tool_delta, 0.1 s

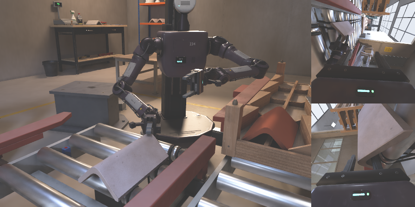R -26 427 873, -5 0 -100, 0 100 0, 46. L 134 267 1058, -64 8 -76, -5 -100 -7, 74. Camera 919, 0 31 95, 100 0 0

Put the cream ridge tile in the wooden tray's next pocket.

R500499501501500500460 L500500500
